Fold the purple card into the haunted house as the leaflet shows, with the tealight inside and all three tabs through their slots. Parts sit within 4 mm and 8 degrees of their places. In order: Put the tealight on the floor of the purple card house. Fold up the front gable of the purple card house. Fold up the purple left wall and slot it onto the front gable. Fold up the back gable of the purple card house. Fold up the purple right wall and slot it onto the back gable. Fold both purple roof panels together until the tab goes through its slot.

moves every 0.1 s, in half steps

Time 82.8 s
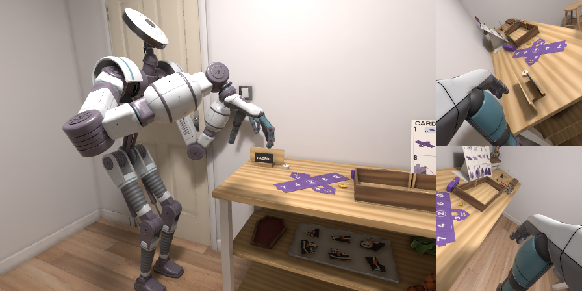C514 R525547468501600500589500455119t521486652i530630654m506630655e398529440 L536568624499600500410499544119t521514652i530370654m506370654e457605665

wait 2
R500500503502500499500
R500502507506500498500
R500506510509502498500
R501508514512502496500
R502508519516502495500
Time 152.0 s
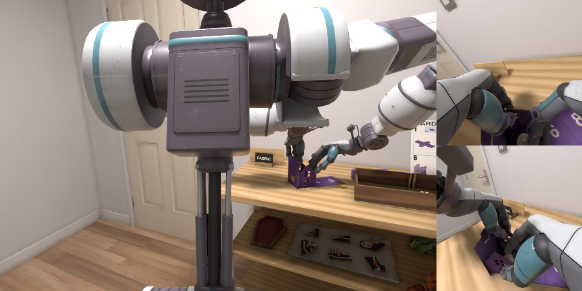C514 R601588509433574491487500599028t521534653i530583655m506583655e663468416 L586590528519598505518501402000t523448650i529431653m506430653e466524510

R535460506
R535462506i500501500
R528470507
R518480504
R510490503
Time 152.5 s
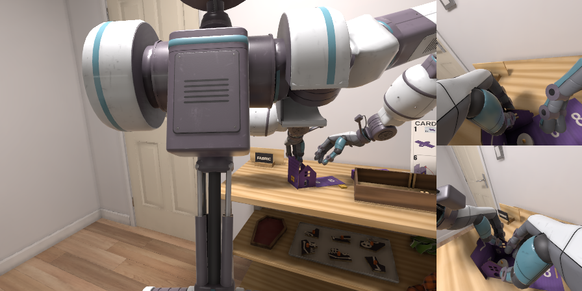C514 R607580510433574491487500599031t521533653i530584655m506583655e661460414 L586590528519598505518501402000t523448650i529431653m506430653e466524510

Lt502483493
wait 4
R501502502
hold
hold
R502502503
R504502505502502499500
R508500507503502498500
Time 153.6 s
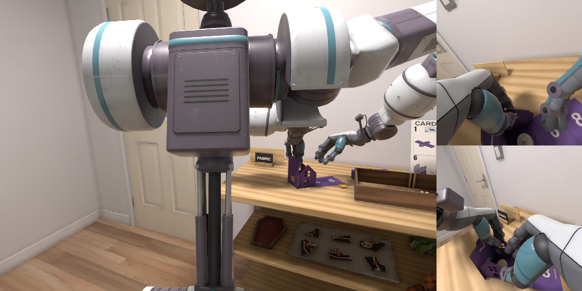C514 R608580511433574491487500599031t521533653i530584655m506583655e661460415 L586590528519598505518501402000t523448650i529431653m506430653e466524510

R510498510505504496500
R516496515505506494500
R520496520508508491500
R525494524512510489500
R531492524512512486500
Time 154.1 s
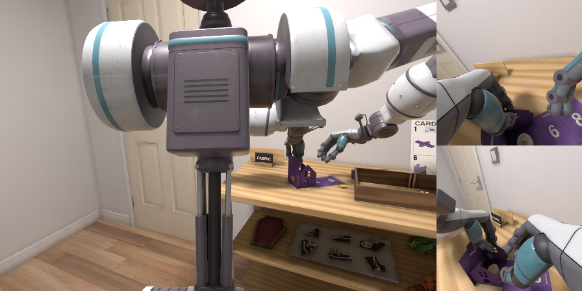C514 R612579514437578498491495600031t521533653i530584655m506583655e663461410 L586590528519598505518501402000t523448650i529431653m506430653e466524510

R536490528512514486500e507504470
R539488528512514483500e505504474
R544490529511516482500e509514466
R548486531513518480500e510516463
R552486529512520479500
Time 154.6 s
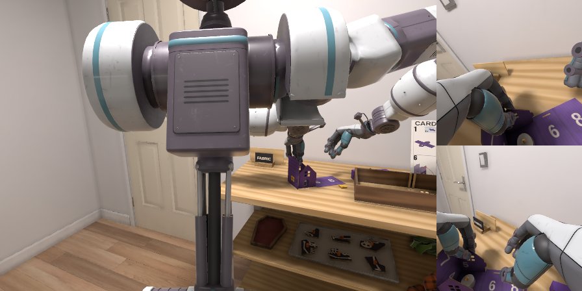C514 R623576523451586516504484599031t521533653i530584655m505583655e665463402 L586590528519598505518501402000t523448650i529431654m506430653e466524510

R552488526510520477500
R554486525509520476500
R556486521508520477500
R555486516505520476500e510536460
R554488512502520476500e510544460
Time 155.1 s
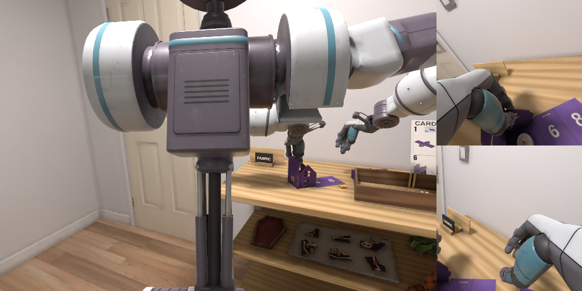C514 R638572528472592528517475595031t521533653i530584655m505583655e667469393 L586590528519598505518501402000t523448650i529431654m506430654e466524510

R550490507499520476500e510550463 Li500515494m500503499
R544492502495520476500e508550467
R539492498492518479500e507548472
R531498492487516480500e504552479
R527494490486514481500e502552483 L501512502
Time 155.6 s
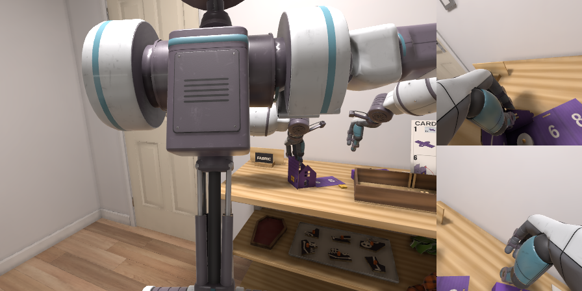C514 R649569528495596526527476593031t521533653i530584655m505583655e669481385 L586590528519598505518501402000t523448650i529431653m506430654e466523510

R521504484481514484500e503560488
R520504483479516488500e502558493
R520510480476516495500e500564497 L500512500
R516516485477514502500e497568502
R512520493479512506500e497574510
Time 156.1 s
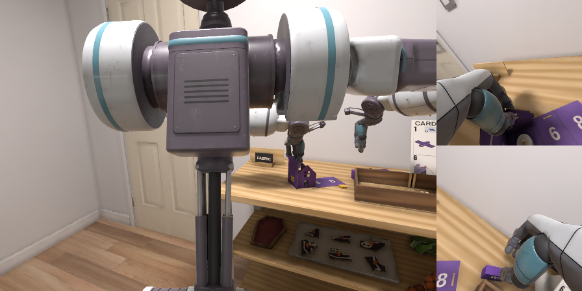C514 R654571523504599510537489592031t521533653i530584655m506583655e669495384 L586590528519598505518501402000t523448650i529431653m506430654e466524510

R503524500481510504500e494580519
R495524506482508506500e492580526
R484522509482506506500e490574533
R477520512482502506500e489568538
R471514514482500506500e487560542
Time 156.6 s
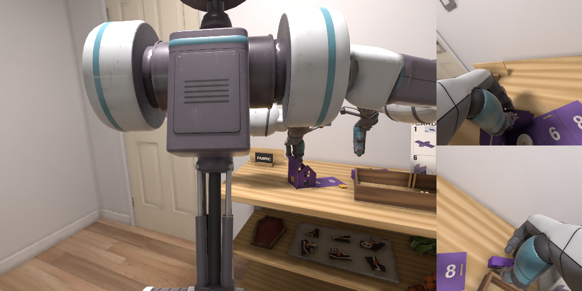C514 R653576523498600494543506590031t521533653i530584655m505583655e667513390 L586590528519598505518501402000t523447650i529431653m506430654e466524510

R466514515483498508500e485556546
R462508516483496508500e483550548
R459506516483494508500e483546550
R458500517483492508500e483540550
R456498518485490506500e483534550
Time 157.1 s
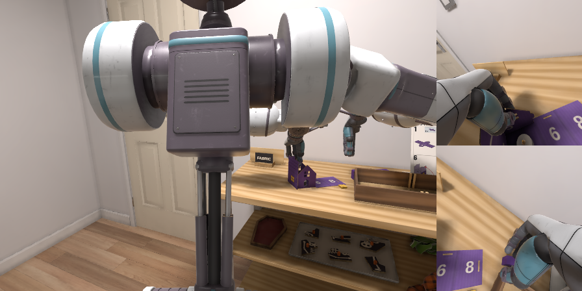C514 R642578526492597479539523589031t521533653i530584655m505583655e663525402 L586590528519598505518501402000t523447650i529431653m506430654e466524510

R456494518486490505500e483528550
R460492517486490505500
R461492514486490505500
R464490515489492506500
R467490512491492504500
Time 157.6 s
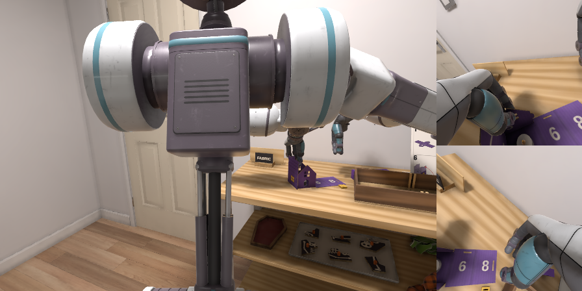C514 R632576529490594468530534589031t521533653i530584655m506583655e659532414 L586590528519598505518501402000t523447650i529431653m506430654e466524510

R471490512492492503500
R474490509494492502500
R480492507494494502500
R485492506496496501500
R489496506496496501500
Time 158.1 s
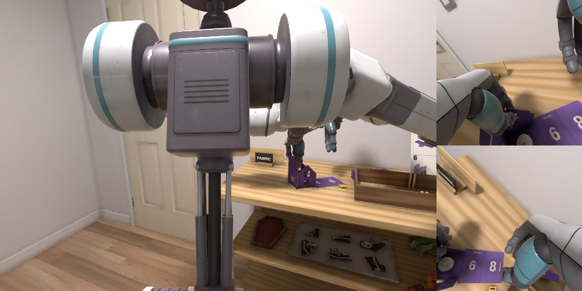C514 R625573531490592462524540589031t521533653i530584655m506583655e656534420 L586590528519598505518501402000t523447650i529431653m506430654e466524510

hold
hold
hold
R514528495500502500500t500498500i500501500m500502500 L501512494
R527556490500504500500 L503512490501500502500
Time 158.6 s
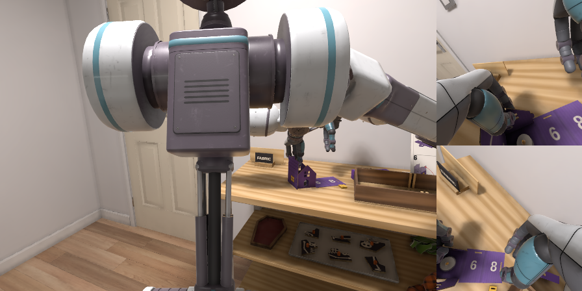C514 R625574531490591461523540588031t521532653i530584655m505584655e656534421 L586590528519598505518501402000t523448650i529431653m506430654e466524510

R541584484500506500500e510504463 L501512492
R548592484500506500500 L501512494501500502500
R548594484
R540588487501504502500
R528568491
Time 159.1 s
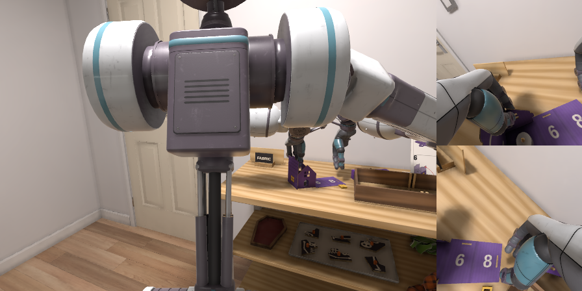C514 R635595527488591461526541587034t521531653i530585655m505585655e657537413 L586590527519598506518503402000t523448650i529431653m506430654e467524510

R516550495 L500512500
R507534500
R501526502
R500518503
R500514500
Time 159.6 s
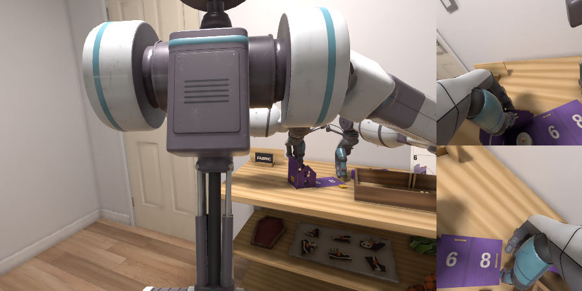C514 R637604527487591461527541587034t521531653i530585655m505585655e656539411 L586590527519598506518503402000t523448650i529431653m506430654e467524510

R500510500
hold
R501504502i500501500
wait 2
Ri500502500
hold
R498504501
R494504502i499503500
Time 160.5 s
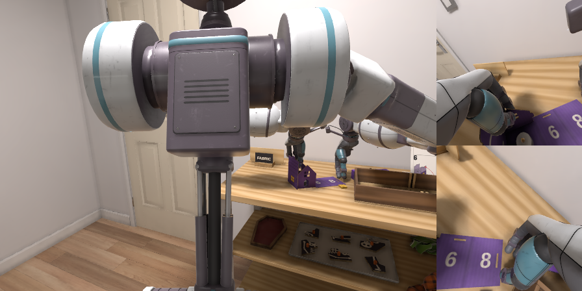C514 R637605527488591461527540587034t521531653i530584654m505585655e656539411 L586590527519598506518503402000t523448650i529431653m506430654e467524510

R491504502
R490504500i500503501
R490504500
R490504500
R492506499
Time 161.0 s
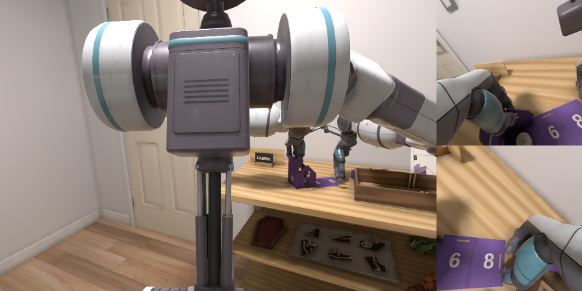C514 R635605527488592462527540587034t521531653i529585654m505585655e656540411 L586590527519598506518503402000t523448650i529431653m506430654e467524510

R494506499i501503501
R494504499i501503501
R493500500
R493496500
R493490500498500501500
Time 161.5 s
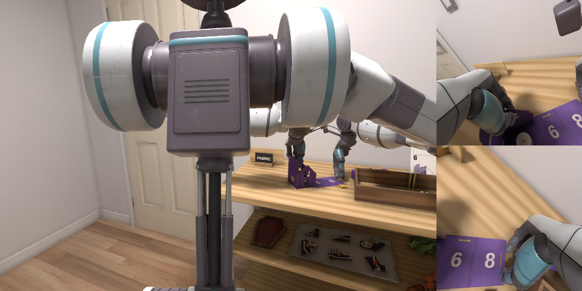C514 R635605526488592462528540587035t521531653i529587655m505585655e656540411 L586590527519598506518503402000t523448650i529431653m506430654e467524510

R491484502
R491476502i501499500
R488476501i502498499 Lt503484493
R488476501i502497499
R488484501i502496499
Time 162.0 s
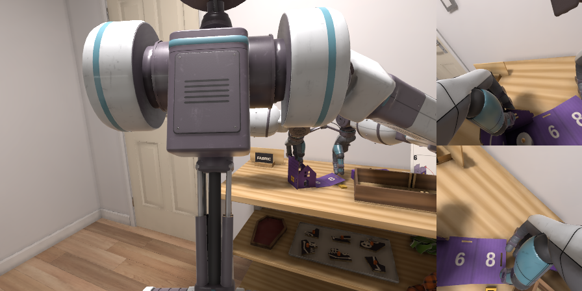C514 R634599526488591461528540587036t521531653i530589655m505585655e657538412 L586590527519598506518503402000t523447650i529431653m506430654e467524510

R491492502i501495500
R493500500
Ri501495500
hold
R494502499i501495499
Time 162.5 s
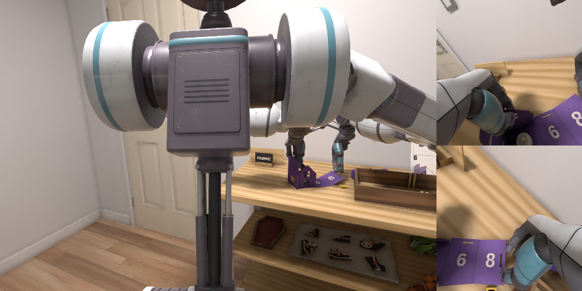C514 R633598526488592462528540587035t521531653i530587655m505585655e657538412 L586590527519598506518503402000t523448650i529431653m506430654e467524510

R496494501
R496482501
R486458498
R472436496
R454424495e507478512
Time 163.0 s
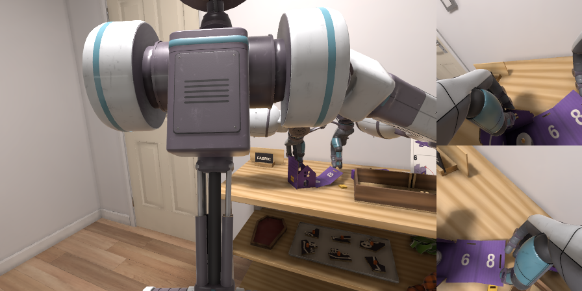C514 R630590526488591462528540587034t521531653i530584655m505585655e658536412 L586590527519598506518503402000t523448650i529431653m506430654e467524510

R442426493
R435434494498494504500i500499499
R432446493496488508500i500500499
R435462494494484512500i500501500
R444470495495482514500t500498500i500504500m500502500
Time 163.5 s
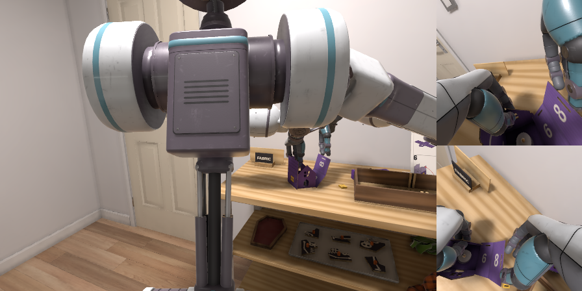C514 R614574524487590459520542588033t521531653i530583654m505585655e657534417 L586590527519598506518503402000t523448650i529431653m506430654e467524510

R473472500495480516500t500494500i500508501m500506500
R502472506495478516500t500491500i499510501m500509500
R529488518493476510500t500489500i499512501m500511500
R537510530491474504500t500489500i500511500m500511500
R544530539488472501500t500489500i500512500m500511500
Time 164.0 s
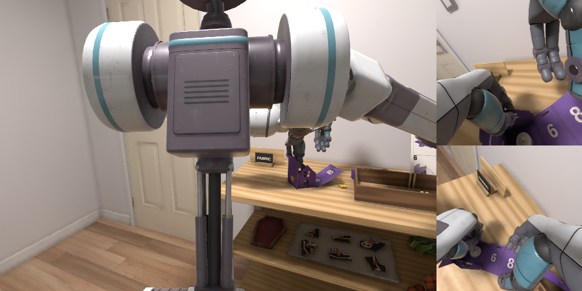C514 R614570526487587452498548588058t521519653i530597655m505598655e655535423 L586590527519598506518503402000t523448650i529431653m506430654e467524510

R547538542488468501500t500488500i500511500m500511500
R542548533487466500500t500488500i500511500m500511500
R534556522487466500500t500490500i500509500m500509500
R527562512489468498500
R524562509490470500500
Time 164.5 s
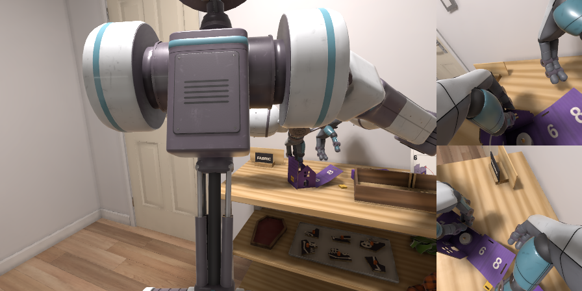C514 R624581532501581441474557578089t521503653i530612655m505612655e649538435 L586590527519598506518503402000t523448650i529431653m506430654e467524510

R519550506493476500500
R514536505494482499500
R508518504
hold
hold
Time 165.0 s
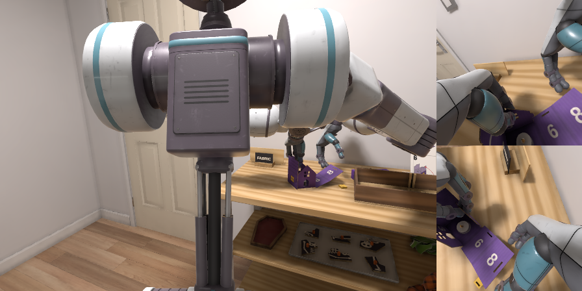C514 R627589533509578438464560571090t521503653i530613655m505613655e646540438 L586590527519598506518503402000t523448650i529431653m506430654e467524510

hold
R492500503506502508500
R480500507515506516500
R472500509521510524500
R468500507525510526500
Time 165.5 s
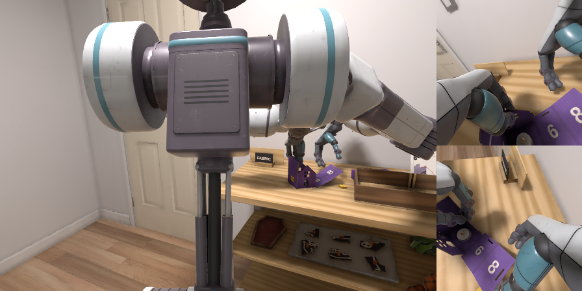C514 R624589534503582443462553576090t521503653i530613655m505613655e647542434 L586590527519598506518503402000t523448650i529431653m506430654e467524510

R466498508526510528500e514514449
R464498509527510530500e513514448
R464500509526512531500
R463504508526512531500
R462512506526512531500
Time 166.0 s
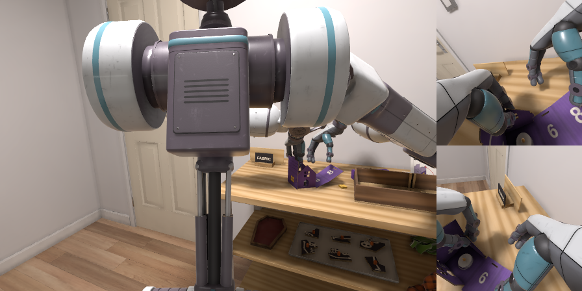C514 R613589537475591466460522589090t521502653i530613655m505613655e650546422 L586591527519598506518503402000t523448650i529432653m506430654e467524510

R462520503526512531500
R460530500526510531500
R460534500526510528500
R459536498522510526500
R460536497520510523500
